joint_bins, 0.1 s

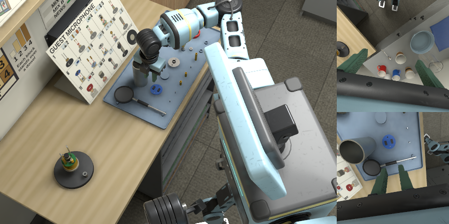R joints 101 109 -95 125 87 -88 -30, 233 -520 173, 0 0 -100, -72 69 0, 26. L joints 120 33 -67 107 -61 115 -96, 337 144 453, 0 0 -100, 0 100 0, 110. Torso joints 509. Base. Camera 388 359 1464, -12 -48 -87, -97 24 1

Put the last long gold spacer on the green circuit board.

126 143 127 127 127 131 112 60 129 128 128 128 128 128 128 255 127 128 128 128
